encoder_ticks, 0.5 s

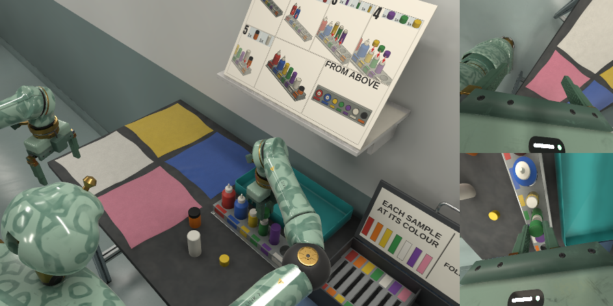R joints 115 30 -89 73 -125 120 -68, 631 -198 123, -1 0 -100, 94 -34 -1, 26. L joints 149 68 -106 115 164 -132 7, 438 331 221, 0 -1 -100, 100 0 0, 110. Torso joints 175. Base. Camera -45 -443 962, 67 35 -66, 46 -89 0
3361,2392,1031,2879,629,3414,1275,26,3747,2818,847,3354,3910,541,2125,110,175,0,0,2048

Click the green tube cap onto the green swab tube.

3345,2394,1035,2885,625,3395,1288,0,3747,2818,847,3353,3911,541,2125,110,175,0,0,2048
